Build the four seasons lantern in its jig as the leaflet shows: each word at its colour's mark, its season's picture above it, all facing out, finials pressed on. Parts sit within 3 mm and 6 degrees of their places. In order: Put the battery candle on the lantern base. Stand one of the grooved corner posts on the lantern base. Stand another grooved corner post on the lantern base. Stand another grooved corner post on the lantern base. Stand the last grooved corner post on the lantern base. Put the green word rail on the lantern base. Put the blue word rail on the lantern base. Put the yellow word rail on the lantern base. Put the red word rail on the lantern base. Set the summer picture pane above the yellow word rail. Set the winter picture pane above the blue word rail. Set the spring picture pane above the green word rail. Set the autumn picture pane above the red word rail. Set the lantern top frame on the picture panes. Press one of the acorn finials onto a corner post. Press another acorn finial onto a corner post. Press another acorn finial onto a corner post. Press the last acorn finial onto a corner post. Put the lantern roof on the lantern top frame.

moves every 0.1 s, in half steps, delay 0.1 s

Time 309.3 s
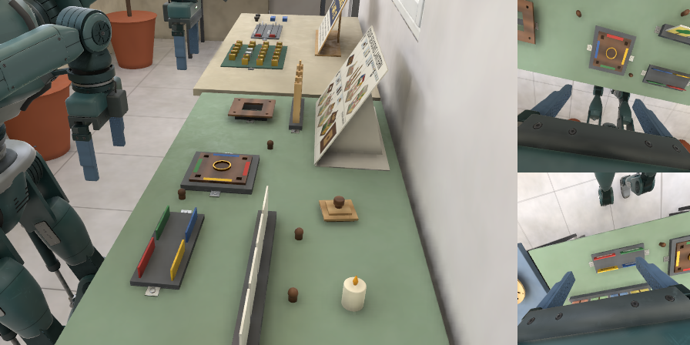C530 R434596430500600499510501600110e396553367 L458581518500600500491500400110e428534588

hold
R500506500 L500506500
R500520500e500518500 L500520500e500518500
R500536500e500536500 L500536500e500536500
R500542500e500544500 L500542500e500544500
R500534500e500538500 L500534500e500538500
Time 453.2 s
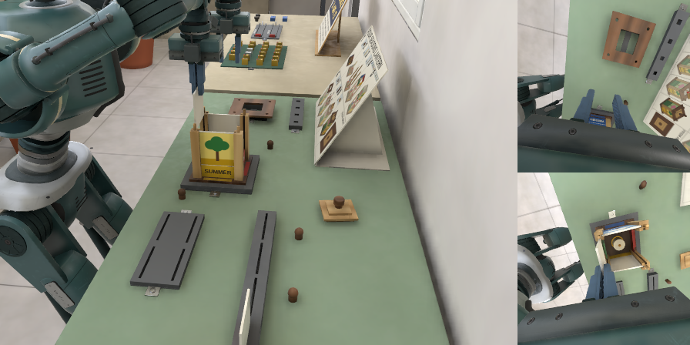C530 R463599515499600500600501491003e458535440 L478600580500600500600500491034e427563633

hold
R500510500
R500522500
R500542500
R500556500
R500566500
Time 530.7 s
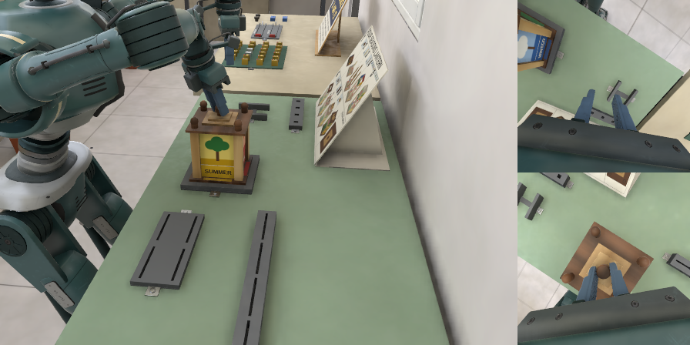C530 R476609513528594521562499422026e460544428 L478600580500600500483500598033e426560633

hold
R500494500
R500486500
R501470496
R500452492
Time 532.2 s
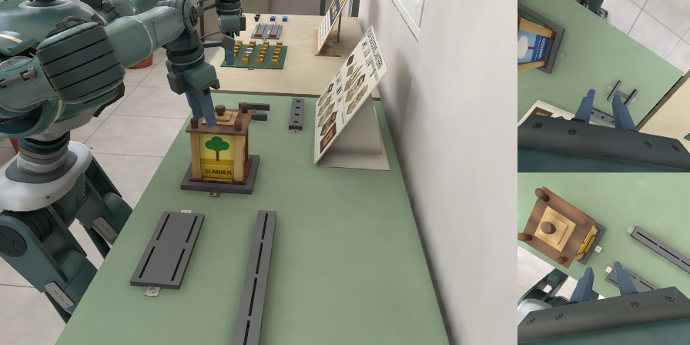C530 R471599476518598513563499422037e442545396 L478600580500600500483500598033e426560633

R486506409494502508500
R490506426494502508500
R492510452
R496516476
R498516490498500500500
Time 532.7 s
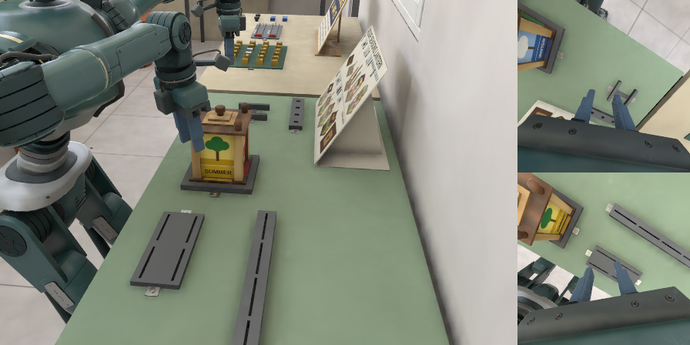C530 R467601454511599509562500422037e428552382 L478600580500600500483500598033e426560633

hold
R500502500
hold
hold
hold
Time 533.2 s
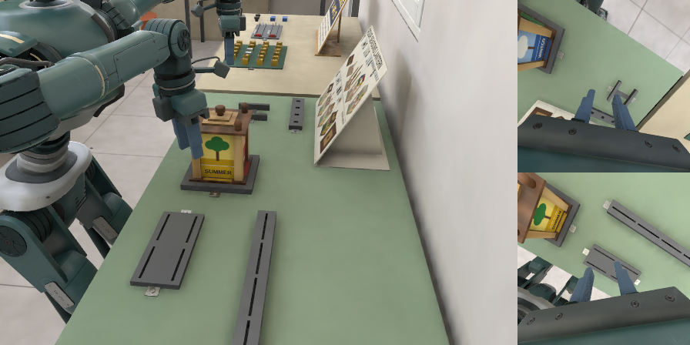C530 R467603453511599508562499422037e427553381 L478600580500600500483500598033e426560633

hold
hold
hold
hold
hold
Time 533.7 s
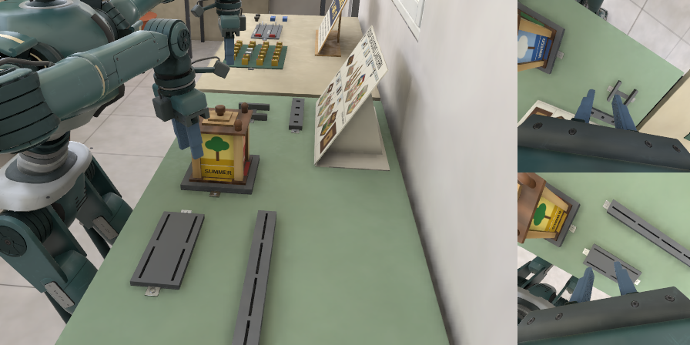C530 R467603453511599508562499422037e427553381 L478600580500600500483500598033e426560633

done
